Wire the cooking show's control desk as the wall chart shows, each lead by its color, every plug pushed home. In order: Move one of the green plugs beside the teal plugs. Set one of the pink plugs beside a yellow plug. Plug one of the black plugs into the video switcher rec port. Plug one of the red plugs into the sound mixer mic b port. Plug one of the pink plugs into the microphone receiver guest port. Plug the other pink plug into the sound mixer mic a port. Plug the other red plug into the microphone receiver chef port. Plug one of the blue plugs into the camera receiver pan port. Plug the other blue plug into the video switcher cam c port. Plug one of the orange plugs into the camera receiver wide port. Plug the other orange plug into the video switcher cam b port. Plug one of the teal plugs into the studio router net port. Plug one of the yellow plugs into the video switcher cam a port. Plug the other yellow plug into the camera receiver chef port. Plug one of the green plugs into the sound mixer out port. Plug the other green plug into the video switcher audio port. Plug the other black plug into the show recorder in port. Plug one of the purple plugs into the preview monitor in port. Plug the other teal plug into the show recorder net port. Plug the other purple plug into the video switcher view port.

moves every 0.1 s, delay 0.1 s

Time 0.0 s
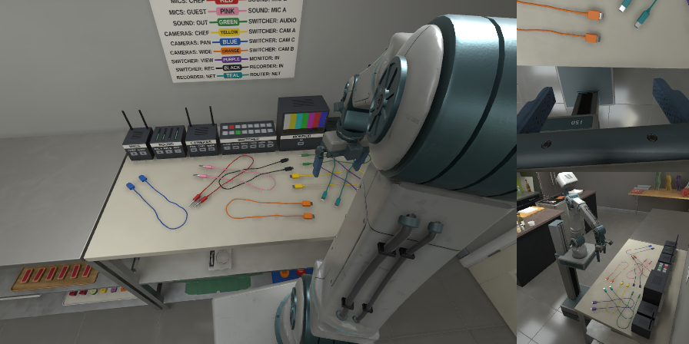C548 R553617358500600500598500521110e533520281

hold
B496500495
B484500483
B469501465
R502499497 B456502449
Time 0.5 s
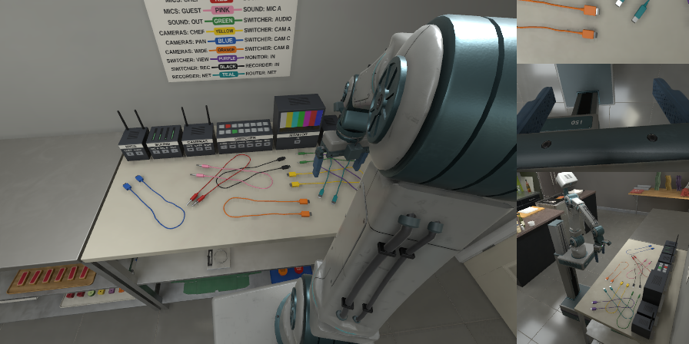C548 R553617358500600500598500521110e533520282

R502499498 B447503439
B443503436
B443503436
B447503441
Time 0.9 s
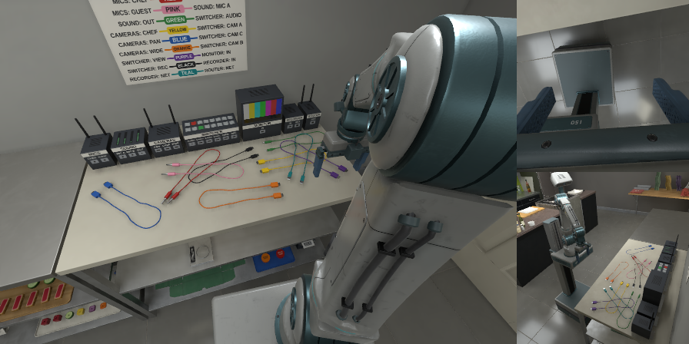C548 R553617358500600500598500521110e531520285

B456502451
B469501466
B484501483
R498501502 B496501499
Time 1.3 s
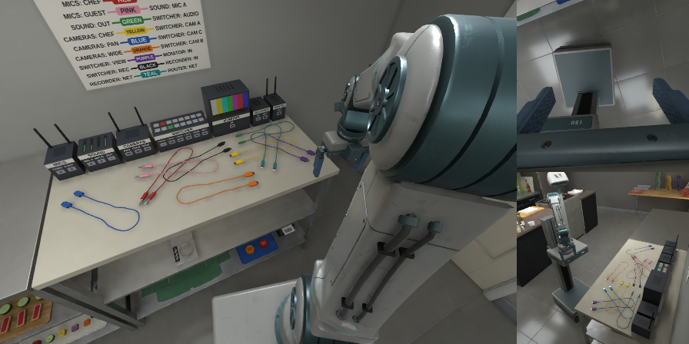C548 R553617358499600501598500521110e532520283

B501501513
B501501525
B500501535
B500501545
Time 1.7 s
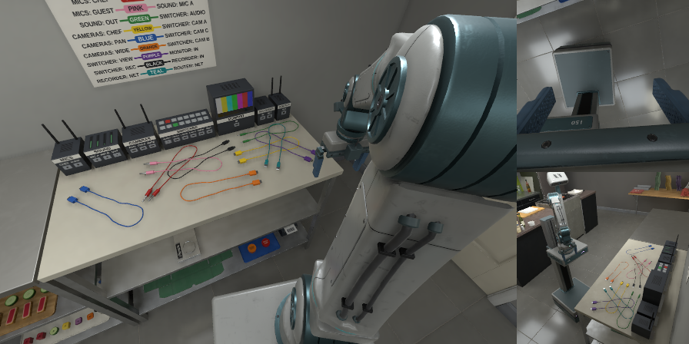C548 R553617358500600500598500521110e533520281

R499500501 B500501554
B500501562
B500501568
B500501573
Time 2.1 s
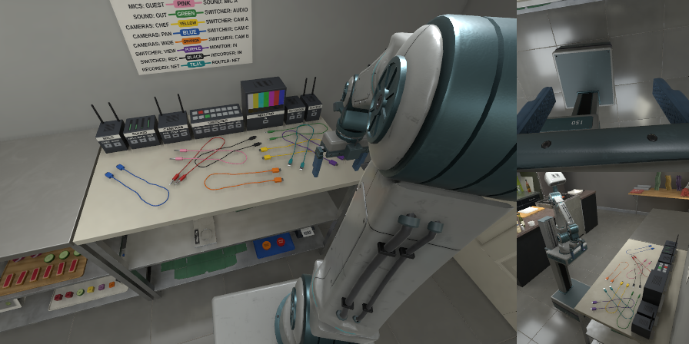C548 R553617358500600500598500521110e533520282

B500501577
R499500500 B499501580
B499501580
B500501579
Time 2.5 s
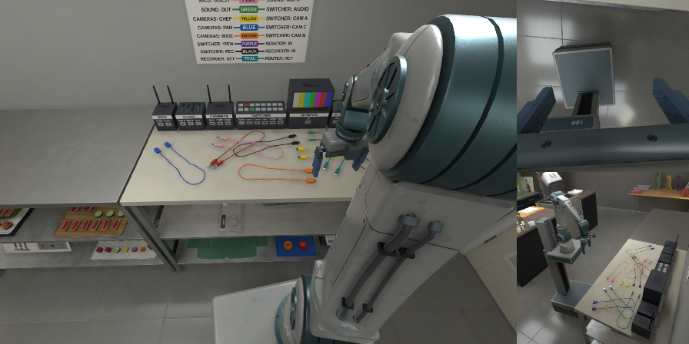C548 R552617358500600500598500521110e534520282

B500501575
B499501570
B499501563
R501499499 B500501556
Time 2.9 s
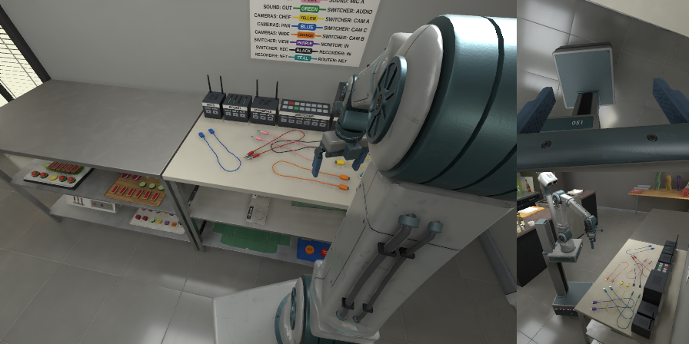C548 R552617358500600500598500521110e533520282

R501500500 B500501547
B499501537
B499501526
B499501515
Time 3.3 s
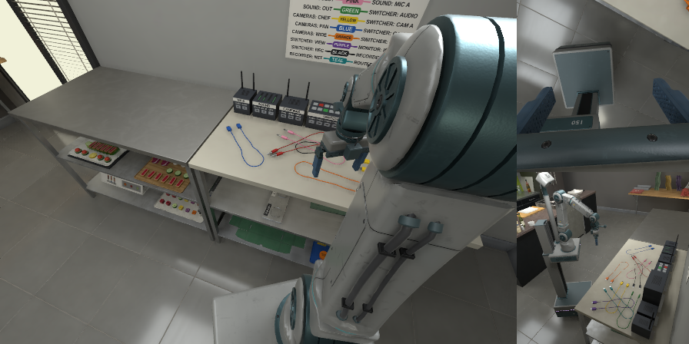C548 R553617358500600500598500521110e533520282

R501500500 B501501503
B509501489
B521500475
R500501503 B533499456
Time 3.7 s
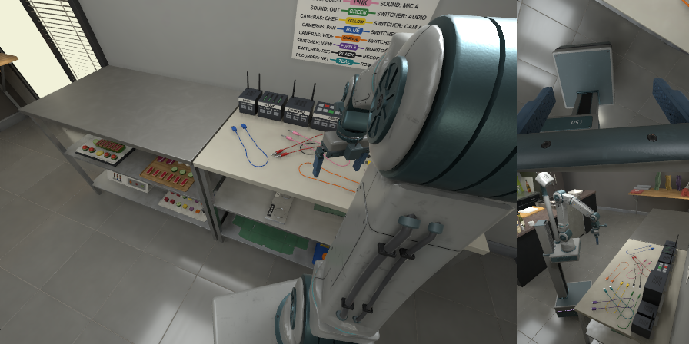C548 R553617358500600501598500521110e533520281

B543498439
R502500501 B552497430
B559495423
B563494418
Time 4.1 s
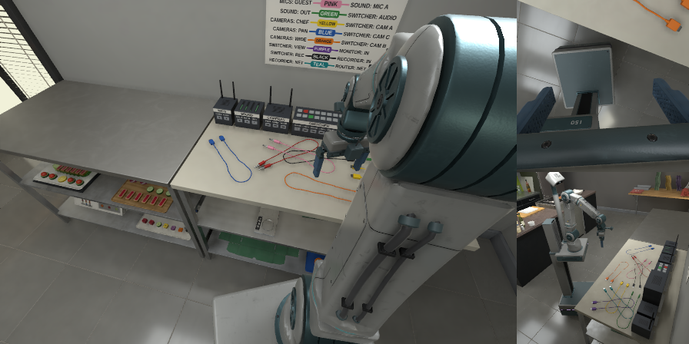C548 R553617358500600501598500521110e533520279

B565494418
B565494421
B562494425
B557494432
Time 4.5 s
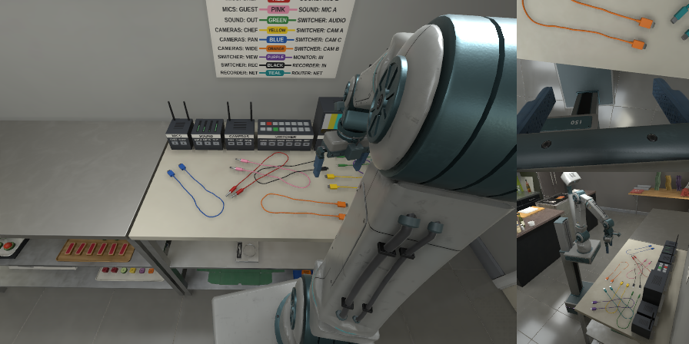C548 R553617358500600500598500521110e533520278

B549495444
B540496457
B529497471
B517497485
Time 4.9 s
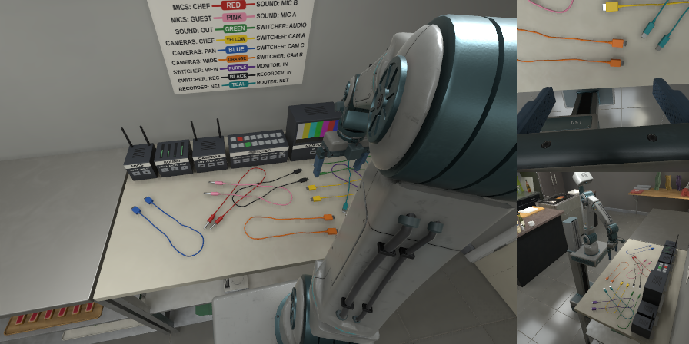C548 R553617358500600500598500521110e533520279

R499500499
hold
hold
R500500500
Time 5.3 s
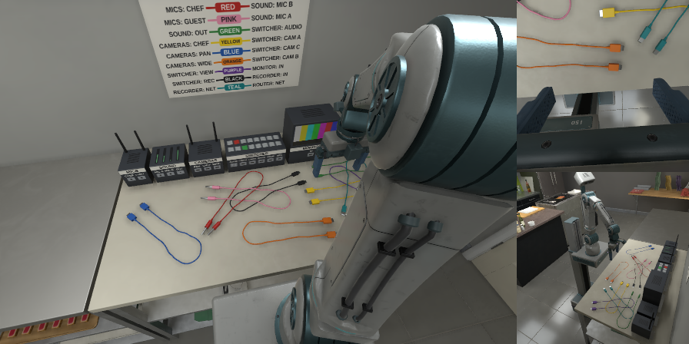C548 R553617358500600500598500521110e533520282

hold
hold
hold
hold
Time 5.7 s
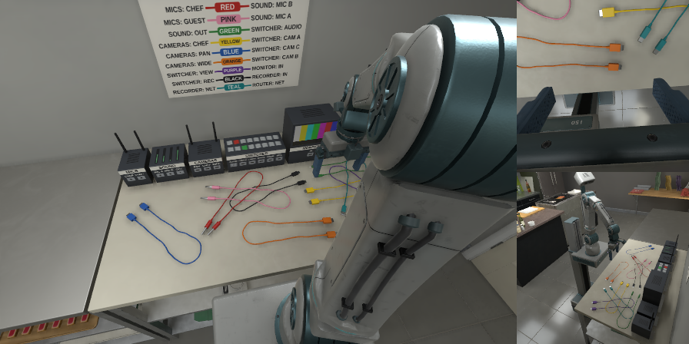C548 R553617358500600500598500521110e533520282

hold
hold
B500500500
R501500502500499500500
R501501506499496500500
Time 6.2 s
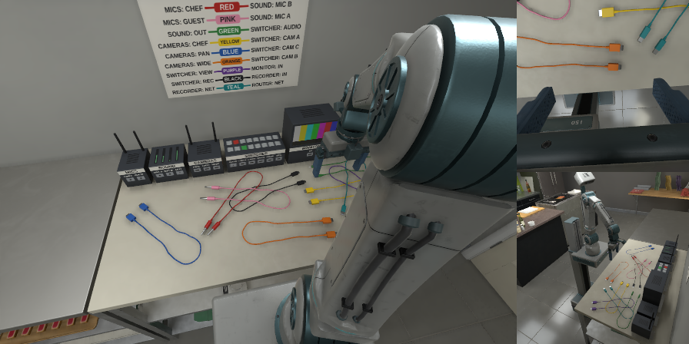C548 R553617358500600500598500521110e533520282

R502502511498493499500
R503503516498489499500
R504504521497486500500
R505507525496484500500e508507531
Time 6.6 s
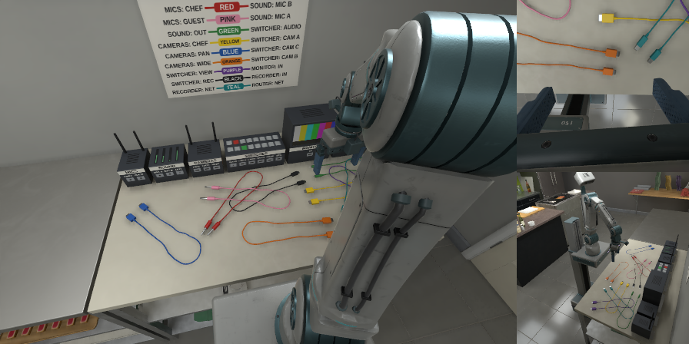C548 R554618364501600498594500534110e534521287

R506510529496481500500e512509535
R506512532496479502500e514512538
R505515535496477503500e516516540
R506518537496475505500e519520541
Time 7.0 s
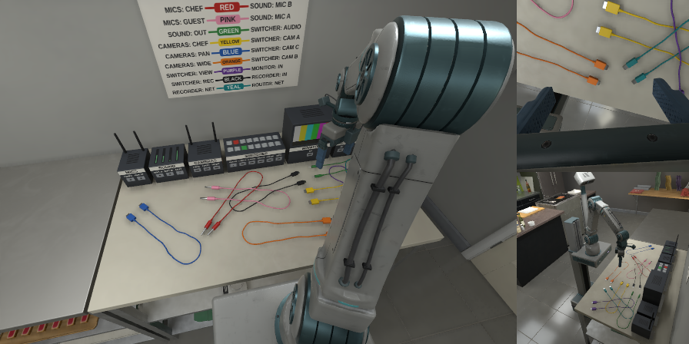C548 R556622377500600491580505559110e538525302

R507521537497474506500e523523541
R508524537498474508500e526526540
R508526536499475510500e529530538
R509527534500475511500e532533534
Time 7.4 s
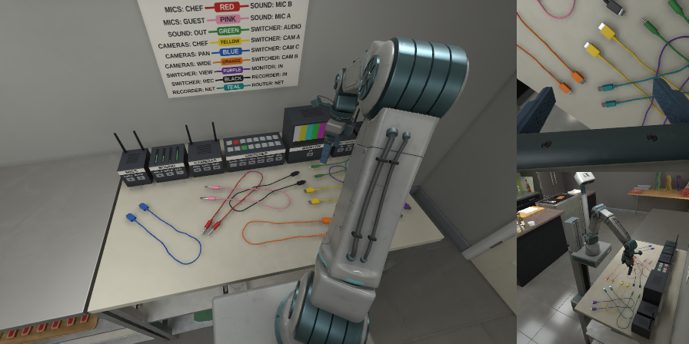C548 R559632393494599486550515585110e548535321

R511527532501476511500e533535530
R512527530503478512500e533537526
R514527527504480513500e533538521
R515525523505482513500e532538517
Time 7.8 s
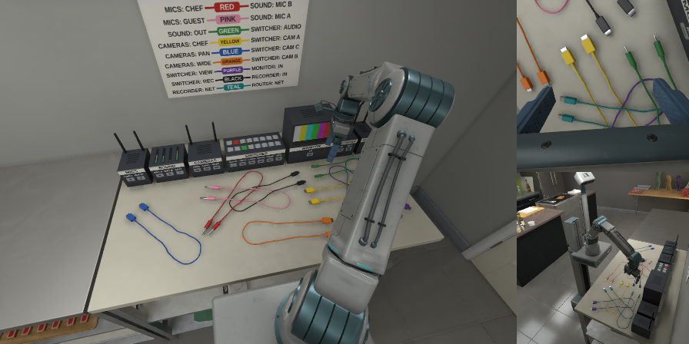C548 R563643407483597483515519597110e562550335

R516523519506484512500e531536512
R516522516507486512500
R516520513507488511500
R516517510506490509500
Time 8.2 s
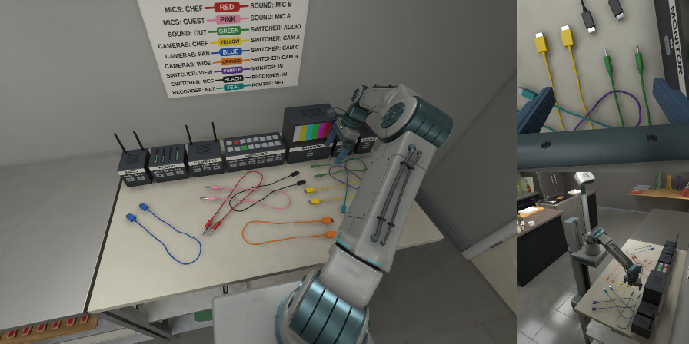C548 R570653415468594486488511599110e575567341

R514514508506493507500e518524501
R511511505505495506500e516519499
R508508503503496504500e511515499
R505504502502498502500e506508500
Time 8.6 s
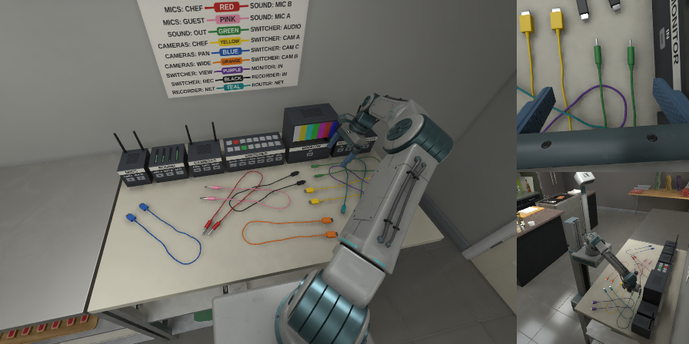C548 R576659418460591489477502597110e582578342

R502502501
hold
hold
hold
R499500500500500500460
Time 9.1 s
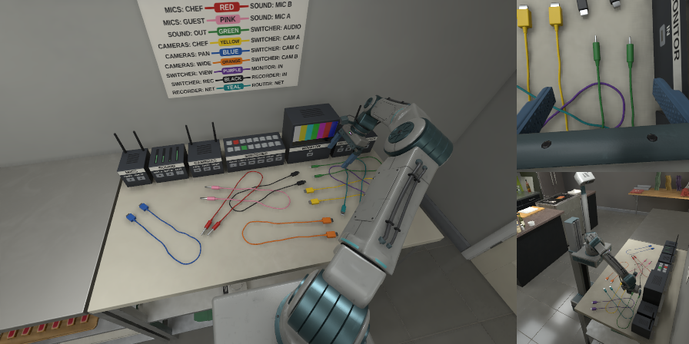C548 R577660418459591490476500597110e584580342

R500500500500500500460
R500500500500500500460
R500500500500500500460
R500499500500500500470
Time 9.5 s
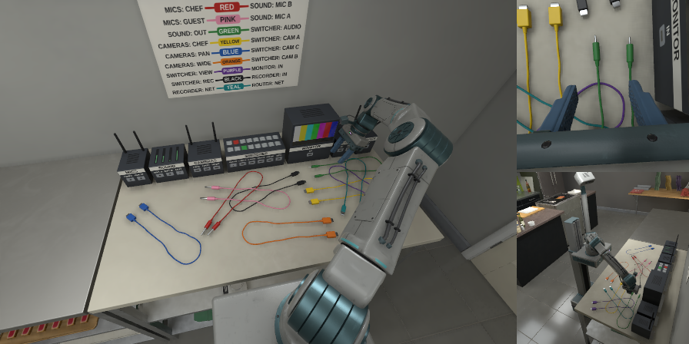C548 R577660418459591490476500597056e584580342

hold
R499500500
R495506498
R490512496
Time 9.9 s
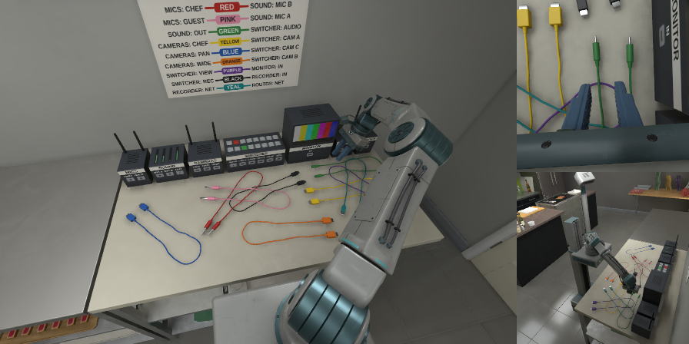C548 R577660418459591490476500597026e584580342

R484520493
R478527491
R475531490500501500500
R476532490
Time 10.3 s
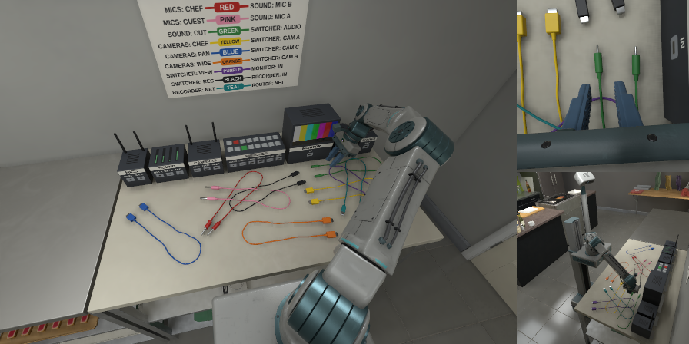C548 R570668416459591490476500597026e584579342

R482528492
R490523496
R497515499
R500507500
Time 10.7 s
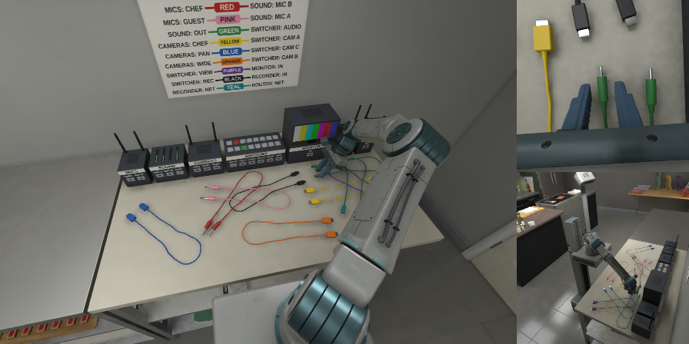C548 R563681412459591490477500597026e584582343

hold
hold
R500500500500500500475
hold
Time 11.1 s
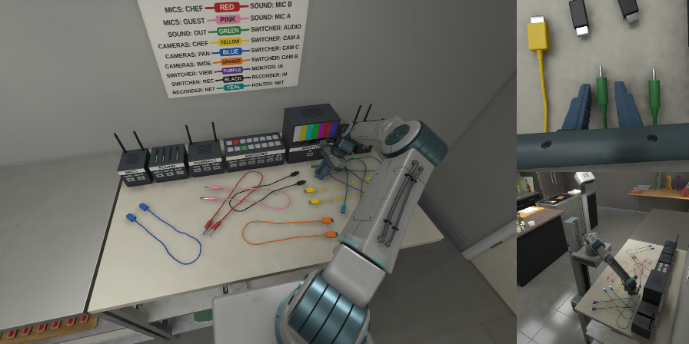C548 R562682412459591490477500597026e584583344

hold
hold
R500498500
R500492500
R500485500
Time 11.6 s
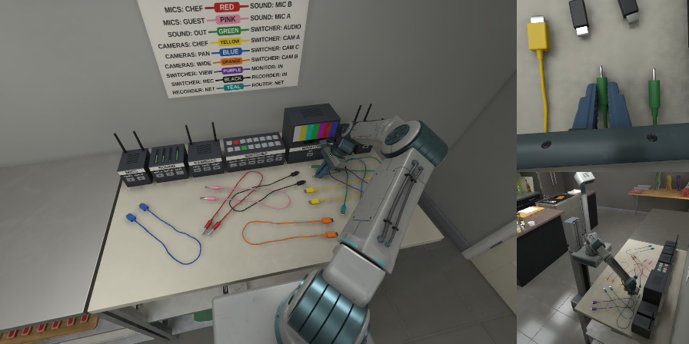C548 R562682412459591490477500597011e584582343

R500477500
R500475500
R500479500
R499486500
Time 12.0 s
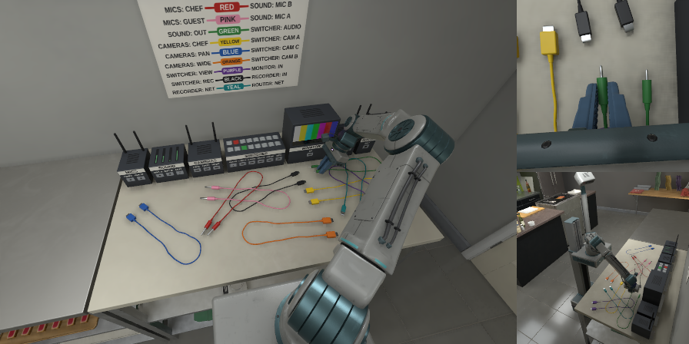C548 R563673413459591490477500597011e583576341

hold
R500498500
hold
R500500500
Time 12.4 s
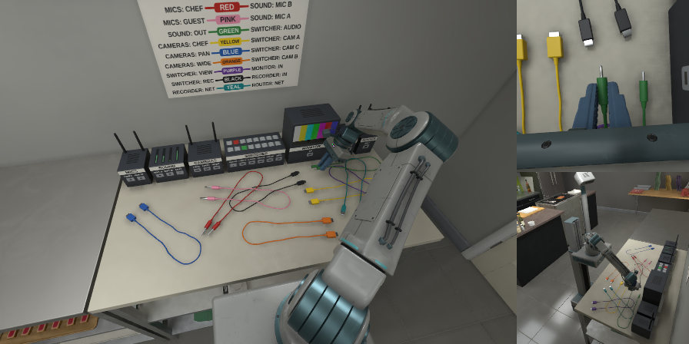C548 R563670412459591490477500597011e583575341

hold
R502498497500498500500
R506494490500494500500
R513490481500488500500
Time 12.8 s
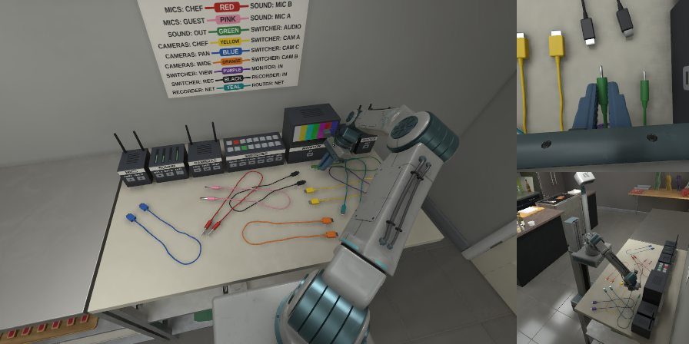C548 R563669411459591489475500597011e583575340

R521487469500481500500
R527487460500475500500
R531493453500472501500
R533500451499470501500
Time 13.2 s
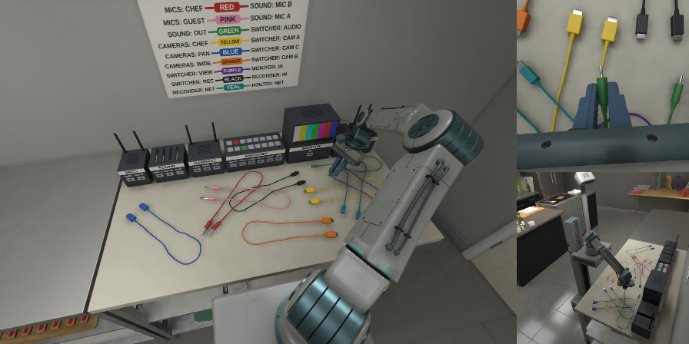C548 R573665397465591478446500584011e587570334

R534507450499470500500
R530516455499472499500
R521529467500477500500
R512536481500483500500
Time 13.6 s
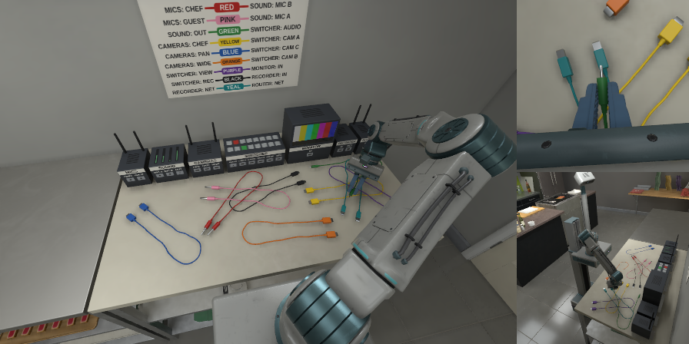C548 R587670378477591465416500555011e592567326

R505531493500490500500
R501520499500496499500
R500509500500499499500
hold
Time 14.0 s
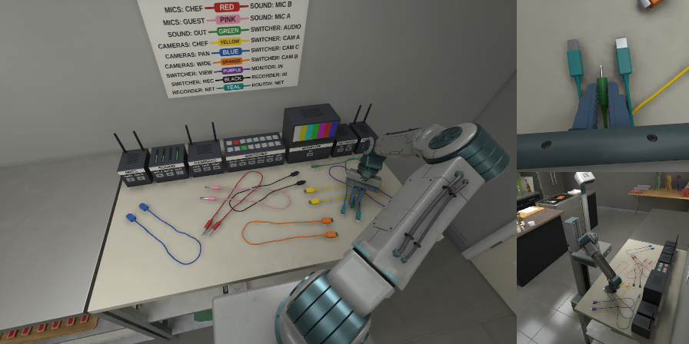C548 R589681374482591462410500543011e595573328

hold
hold
R500499500500500500515
R500499500500500500512
hold
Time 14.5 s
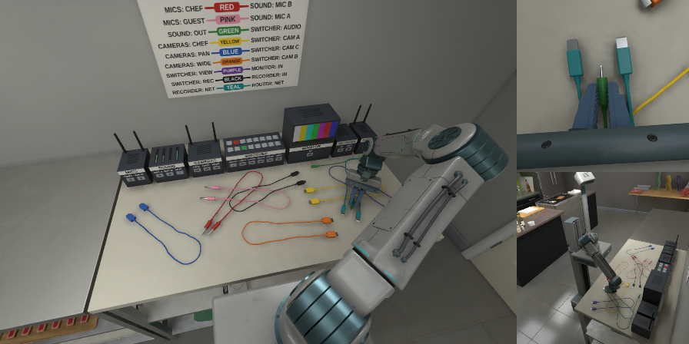C548 R589681374482591462410500543011e595573328

hold
R500497500
R500490500
R500481500500500500503
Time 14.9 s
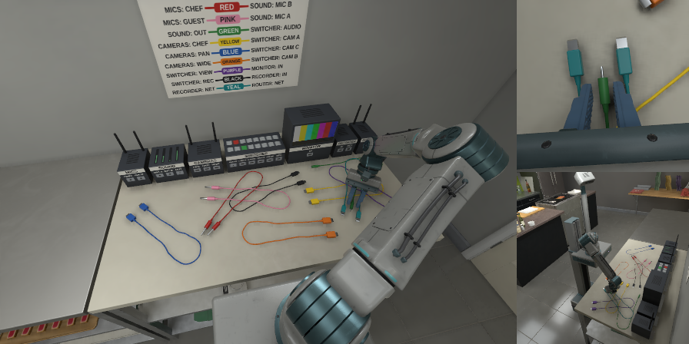C548 R589681374482591462410500543023e595573328

R500472500
R500467501500500500504
R499464500
R500466500
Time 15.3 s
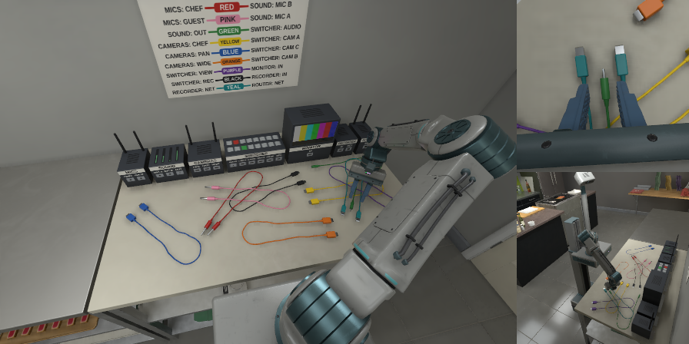C548 R589670374482591462410500543030e593566324

R500473500
R500483500
R500492500
R500498500500500500503
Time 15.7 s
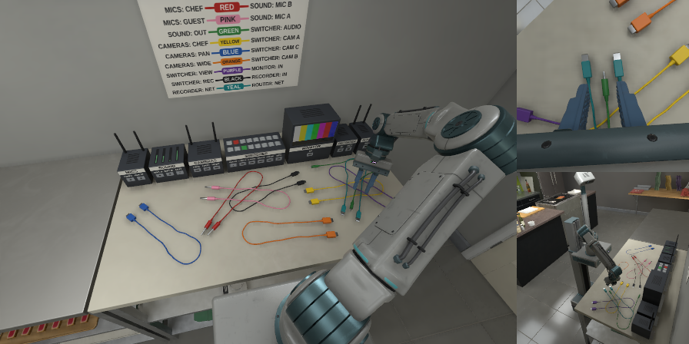C548 R589658374482591462410500543030e590560321

hold
hold
hold
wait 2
R496501503500501500500
